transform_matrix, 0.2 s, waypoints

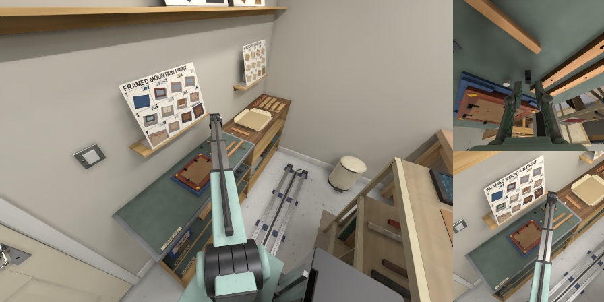R 557 -608 51, -23 27 -94, -77 -64 0, 24. Base. Head -56 42. Camera 1 100 841, 41 -62 -67, -83 -55 0
matrix: 0.601 -0.766 -0.229 0.557 -0.717 -0.643 0.271 -0.608 -0.354 0.001 -0.935 0.051; gripper: 0.024
base: 0.000 0.000 0.000
head: -0.985 0.734

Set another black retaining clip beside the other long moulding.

matrix: 0.607 -0.760 -0.232 0.558 -0.711 -0.649 0.269 -0.608 -0.355 0.001 -0.935 0.037
